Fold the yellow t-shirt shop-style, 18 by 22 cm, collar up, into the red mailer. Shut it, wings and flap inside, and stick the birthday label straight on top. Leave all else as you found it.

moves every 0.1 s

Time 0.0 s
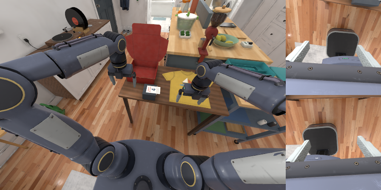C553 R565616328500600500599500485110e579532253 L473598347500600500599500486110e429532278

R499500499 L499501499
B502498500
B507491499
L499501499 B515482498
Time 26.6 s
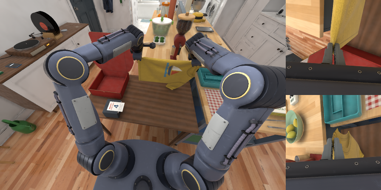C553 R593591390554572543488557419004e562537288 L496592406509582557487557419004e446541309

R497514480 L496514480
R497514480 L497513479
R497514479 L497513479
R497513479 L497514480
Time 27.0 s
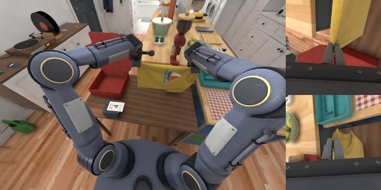C553 R591598381554572543488557419004e563534282 L494599397509582557487557419004e442538303

R497515480 L497515480
R497514481 L497514481
R497515480 L497515480
R497515480 L496515480
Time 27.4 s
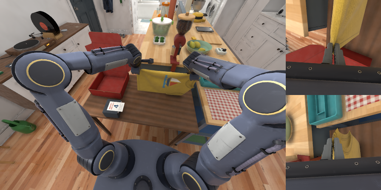C553 R590604373554572543488557419004e564532276 L493605389509582556487557419004e440536299

R497516481 L496516480
R497516481 L497516481
R497516481 L497516481
R497516481 L497516481
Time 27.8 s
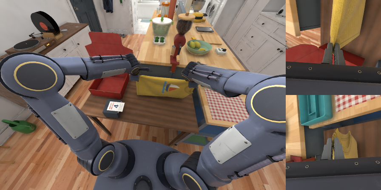C553 R589612366554572543488557419004e564531273 L492613381509582557487557419004e439534295

R497516482 L497516482
R497517482 L497516482
R497516482 L497516482
R497516482 L497517482
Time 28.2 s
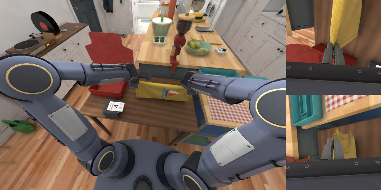C553 R588619358554572543488557419004e564530271 L491620374509582556487557419004e438533292

R498517482 L498517482
R498518482 L497517482
R497517482 L497517482
R497517482 L497518482
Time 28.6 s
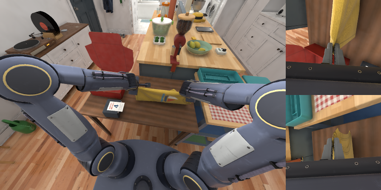C553 R586627351554572543488557419004e563530270 L490628367509582557487557419004e438533291

R497518483 L497517483
R497517485e473499505 L498515485
R498514487499500500500e449500504 L498512488
R498510489500500500500e438503503 L497511489
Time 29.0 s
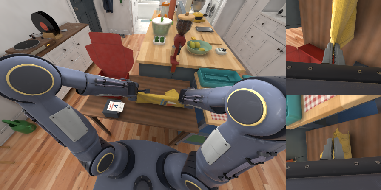C553 R585634345554573542488557419004e552530272 L489634361508582556487557419004e440532291

R498509489e438509504 L498511488
R499511487e440514506 L499512487
R499511488e449517507 L498513487
R499511488e458517507 L498512488
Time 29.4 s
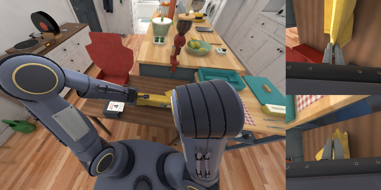C553 R585639341554572543487557419004e527535274 L488640356509582556487557419004e441533292

R499510490 L499509491
R499508492 L499507492
R500506493 L499506493
R500504494 L500505494
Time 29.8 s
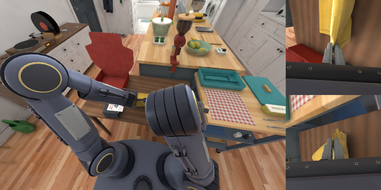C553 R585642337554572543487557419004e516541276 L488643353509582556487557419004e443533293

L500502497
R500501498
hold
hold
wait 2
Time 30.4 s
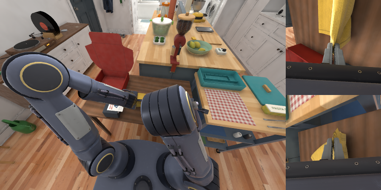C553 R584643337554572543487557419004e514542276 L488643353509582556487557419004e443533293

hold
hold
R500500497501500500500 L500501496501500500500
R499502493 L499502493
R498504490502500500500 L498504490502500499500
